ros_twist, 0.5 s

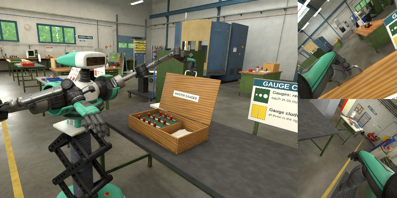R 442 -314 245, 17 -2 -98, 98 -9 17, 96, tips 15 -12 123, 21 106 124, 4 106 125, -13 107 121, -28 104 102. L 598 543 431, 15 36 -92, -35 -85 -39, 0, tips 15 -39 125, 21 -53 126, 4 -51 125, -13 -52 122, -28 -56 110. Base. Camera 978 -844 573, -46 85 -25, 88 48 3

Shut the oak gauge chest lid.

right_twist: {linear: {x: 0.000, y: 0.000, z: 0.000}, angular: {x: 0.00, y: 0.00, z: 0.00}}
right_gripper: {position: 0.096}
right_thumb: {thumb_x: 0.000, thumb_y: 0.000, thumb_z: 0.000}
right_index: {index_x: 0.000, index_y: 0.000, index_z: 0.000}
right_middle: {middle_x: 0.000, middle_y: 0.000, middle_z: 0.000}
right_ring: {ring_x: 0.000, ring_y: 0.000, ring_z: 0.000}
right_little: {little_x: 0.000, little_y: 0.000, little_z: 0.000}
left_twist: {linear: {x: 0.000, y: 0.000, z: 0.000}, angular: {x: 0.00, y: 0.00, z: 0.00}}
left_gripper: {position: 0.000}
left_thumb: {thumb_x: 0.008, thumb_y: -0.052, thumb_z: -0.029}
left_index: {index_x: -0.002, index_y: 0.023, index_z: -0.013}
left_middle: {middle_x: 0.003, middle_y: 0.019, middle_z: -0.007}
left_ring: {ring_x: 0.002, ring_y: 0.009, ring_z: -0.004}
left_little: {little_x: 0.001, little_y: 0.005, little_z: -0.002}
cmd_vel: {linear: {x: 0.000, y: 0.000}, angular: {z: 0.000}}
